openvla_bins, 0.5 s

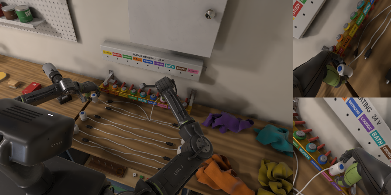R 95 -20 1044, 11 59 80, 11 -81 58, 51, tips 15 14 124, 24 80 125, 6 80 125, -10 40 66, -21 39 59. L -310 -4 1141, -4 53 85, -70 60 -40, 28, tips 15 -25 124, 24 -68 126, 6 -66 125, -9 -40 60, -21 -40 54. Base. Camera 875, 1 -70 -72

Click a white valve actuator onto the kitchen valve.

142 155 78 128 126 123 136 128 128 128 128 128 128 128 128 128 128 128 128 128 128 128 166 101 96 127 159 160 33 128 123 125 128 130 127 128 131 126 127 127 127 128 127 126 128 128 128
